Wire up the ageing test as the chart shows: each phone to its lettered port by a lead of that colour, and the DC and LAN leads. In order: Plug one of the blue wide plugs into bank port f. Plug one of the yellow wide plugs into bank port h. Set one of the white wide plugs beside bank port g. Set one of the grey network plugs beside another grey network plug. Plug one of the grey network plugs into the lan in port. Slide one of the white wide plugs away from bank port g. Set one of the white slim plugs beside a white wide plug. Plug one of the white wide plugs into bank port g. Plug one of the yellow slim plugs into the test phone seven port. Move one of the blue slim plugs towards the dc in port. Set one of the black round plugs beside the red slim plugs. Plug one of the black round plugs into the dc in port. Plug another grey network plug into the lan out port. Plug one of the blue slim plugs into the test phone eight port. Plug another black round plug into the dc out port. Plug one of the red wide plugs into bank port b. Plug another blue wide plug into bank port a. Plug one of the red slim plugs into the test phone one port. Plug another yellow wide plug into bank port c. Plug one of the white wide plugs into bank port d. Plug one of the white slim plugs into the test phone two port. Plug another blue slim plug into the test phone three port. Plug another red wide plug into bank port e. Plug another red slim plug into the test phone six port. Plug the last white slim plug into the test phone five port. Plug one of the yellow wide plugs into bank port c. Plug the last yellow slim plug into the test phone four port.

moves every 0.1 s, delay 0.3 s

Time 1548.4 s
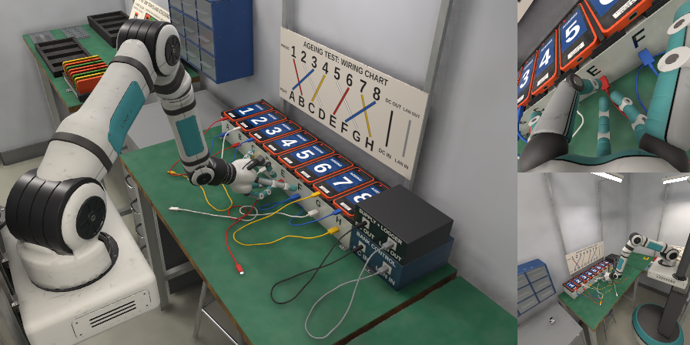C535 R508701530574550545457586473022t500482646i613463629m511517647r489515647l387464629e449575464

R479478472496514508500
R481485466497520506500r499501500
R483493458498527505500
R485500452499533504500
R486504450499537503500
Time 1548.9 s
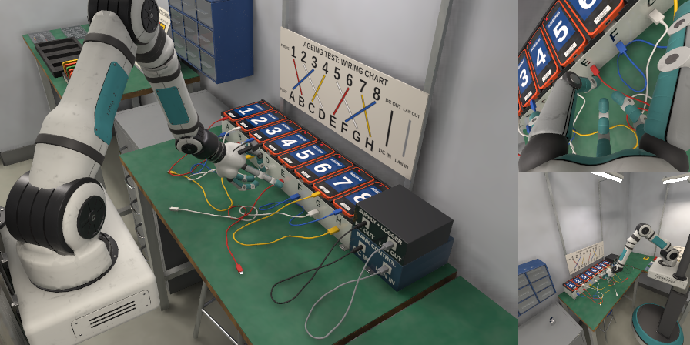C535 R498689520565570529436571472028t500478647i613463629m513518647r487518647l387464629e443557453

R486505449499538503500
R488507450499537503500
R492510450499536502500
R496513452499536501500
R499515454499536500500
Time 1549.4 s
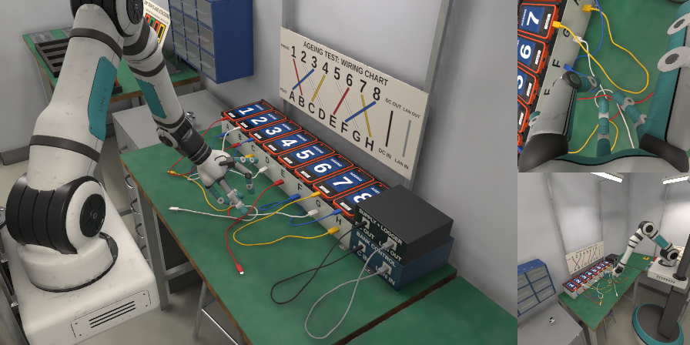C535 R490689495565575489426566514029t500478647i613463629m513518647r487518647l387464629e438554452

R500517456499534500500
R500518458500531500500
R501517466500525500500
R501515476499519500500
R500512486499511500500
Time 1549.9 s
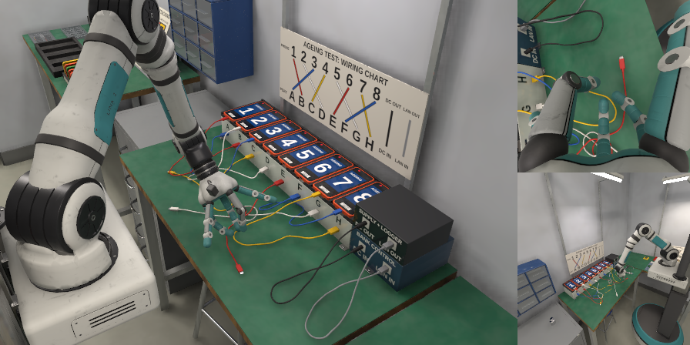C535 R487697469544576453449564557029t500478647i613463629m513518647r487518647l387464629e445558454

R500508493500505500500
hold
hold
hold
hold
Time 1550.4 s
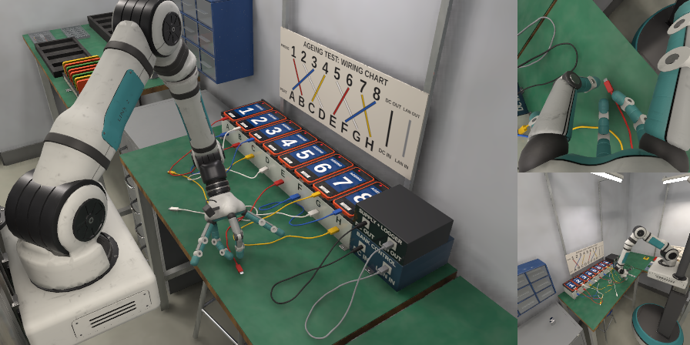C535 R487704458528576441468565569029t500478647i613463629m513518647r487518647l387464629e453564456

hold
R500504499500501500500t500502499m499498499r501499499
R499508499500502500500t500505498i497501503m497496498r503496498l502500502
R499509498t500501500i500501500m500499500r500499500l500500499
R500508498501501500500t500502499i499501501m499498499r501498499l501500501
R500506498t500499501i501500499m501501501r499501501l499500499
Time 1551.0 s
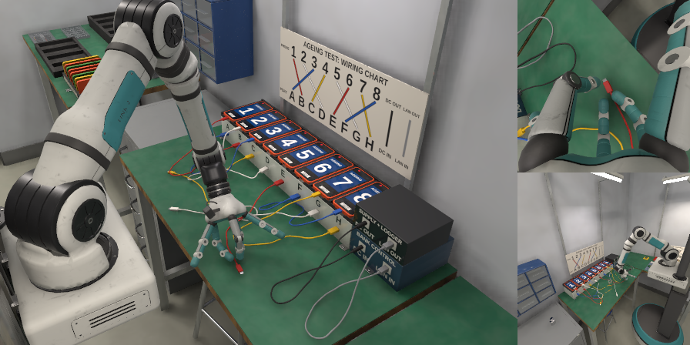C535 R487706458527576441469565569027t500479646i613463629m512517646r487518646l387464629e453565456

R500505498i502499498m500499500r501500500
R500503498t500503499i500499499m498497499r502498499l501500500
R500502498t500501501i503499497m499499501r501499501l498499498
R500502498t500501500i503499497m500501500r500501500
R500502499t500503498i502499498m499499499r501499499l498500498
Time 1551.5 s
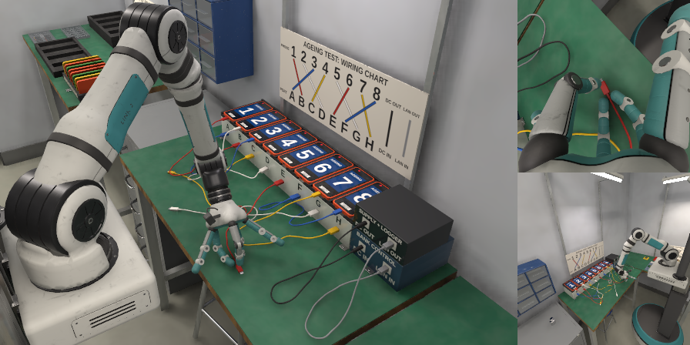C535 R487710457526576441470564570023t500480646i610465632m512515646r488516646l389464631e454568458

R500502499t500506497i497501502m497498498r502498499l504501503
R499502500t500503499i495502504m498499500r501499500l506502505
R499502500t500502499i495502504m498499500r501499500l505502504
R499502500t500500501m500501501r500502501l502501502
R499501500t500501500i500499500m499501501r501502501
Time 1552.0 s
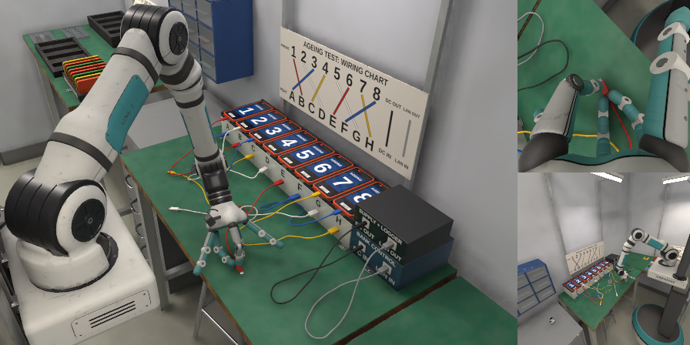C535 R487711458526577441470564570013t500486644i606466635m509511644r491512644l394465635e455569458

R499501500t500501500i501500499r501502501l500500499
R499501500i501500499l501500500
Rt500501499r501502501l502500501
Rt500502499i497501502m499502500l506502504
Ri495501503m499502501r501502501
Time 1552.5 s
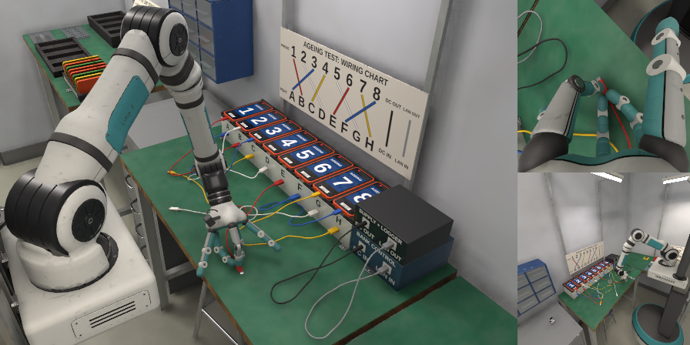C535 R487712458526577441470564570009t500487644i601467640m508508643r491508643l399467639e455570459

Rt500501500
Ri497501502
Ri497501502r501502501l502500501
Rm499502501
Rt500501500i499500500l501500500
